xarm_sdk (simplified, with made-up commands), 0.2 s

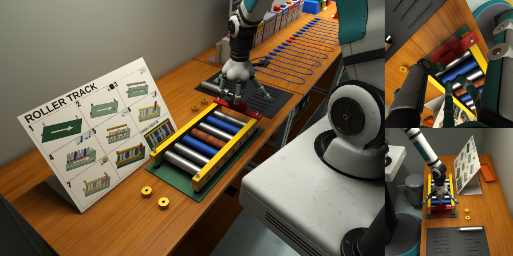R 499 -154 123, 0 0 -100, -19 98 0, 32, tips 0 -24 146, 113 -37 129, 14 19 147, -14 19 146, -109 -36 132. Base. Camera -41 501 662, 60 -50 -63, -65 -76 -1
arm.set_servo_cartesian([498.7, -154.5, 123.1, 179.9, -0.1, -169.0])
arm.set_gripper_position(171)
arm.move_thumb(0.0, -24.0, 146.3)
arm.move_index(113.1, -36.9, 128.9)
arm.move_middle(13.9, 19.3, 146.6)
arm.move_ring(-14.1, 19.3, 146.4)
arm.move_little(-109.5, -35.5, 132.3)
base.move(0.0, 0.0, 0.0)

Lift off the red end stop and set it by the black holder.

arm.set_servo_cartesian([502.5, -172.6, 122.3, 179.9, -0.2, -168.5])
arm.set_gripper_position(172)
arm.move_thumb(0.0, -23.9, 146.3)
arm.move_index(113.7, -36.9, 128.4)
arm.move_middle(14.1, 19.7, 146.7)
arm.move_ring(-13.9, 19.9, 147.0)
arm.move_little(-112.9, -36.5, 128.7)
